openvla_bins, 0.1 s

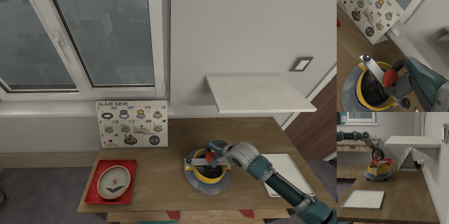R 210 218 697, 0 70 71, -33 -67 66, 49, tips 16 14 124, 23 78 125, 6 78 125, -10 43 56, -22 42 51. Base. Camera 819, 0 -71 -71

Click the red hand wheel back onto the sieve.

128 128 128 128 128 128 93 128 128 128 128 128 128 128 128 128 128 128 128 128 128 128 128 128 128
